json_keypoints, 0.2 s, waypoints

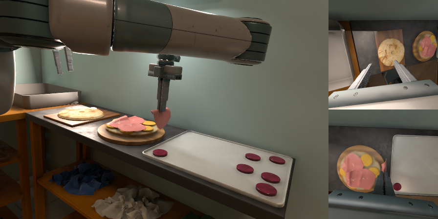R 571 -290 130, 1 2 -100, -35 -94 -2, 3. L 685 292 224, -6 -26 -96, -21 -94 27, 80. Base. Camera -198 -564 307, 92 32 -22, 34 -94 8
{"right": {"points": [570.0, -291.8, 249.8, 574.9, -278.7, 130.0, 566.8, -300.6, 129.6]}, "left": {"points": [691.6, 324.2, 339.4, 674.2, 245.5, 237.4, 695.2, 339.5, 210.3]}, "base": [0.0, 0.0, 0.000]}

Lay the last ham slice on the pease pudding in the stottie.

{"right": {"points": [572.4, -283.1, 239.5, 582.8, -255.5, 122.5, 574.2, -278.7, 118.9]}, "left": {"points": [691.3, 324.1, 339.6, 674.0, 245.4, 237.6, 694.9, 339.4, 210.6]}, "base": [0.0, 0.1, 0.000]}
